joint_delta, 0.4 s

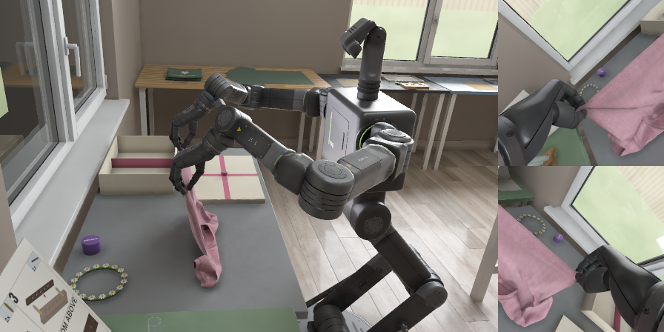R joints 83 39 -66 104 56 -83 49, 547 -136 289, 6 1 -100, 98 17 6, 0, tips 17 48 121, 20 60 126, 4 55 124, -12 52 122, -27 54 109. L joints 94 45 -81 106 63 -74 53, 538 153 290, 6 -1 -100, -98 18 -6, 0, tips 15 -43 122, 20 -59 125, 4 -58 125, -13 -53 122, -27 -54 109. Torso joints 295. Base. Camera 555 1173 812, -16 -90 -41, -99 15 5

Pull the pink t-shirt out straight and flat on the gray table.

R561486531528555418523501t502518491i500482493m501494497r499500500l500501500 L559521535528565439488499t503477489i500516494m501508497r500500500l500500500 B500500500
